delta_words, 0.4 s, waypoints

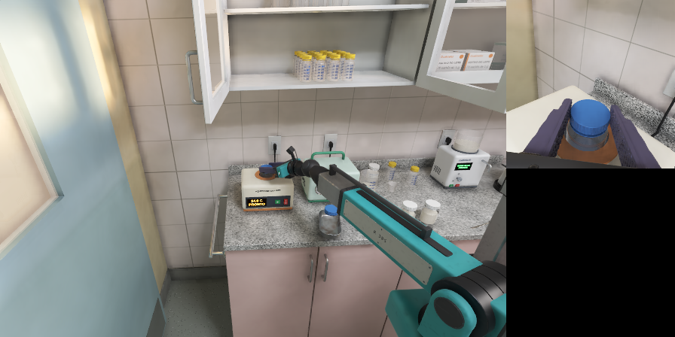R 50 614 1150, -62 34 70, 75 0 66, 55. Camera 804, -1 47 88, 100 2 0

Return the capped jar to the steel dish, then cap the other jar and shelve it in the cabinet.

R up 15 close 6
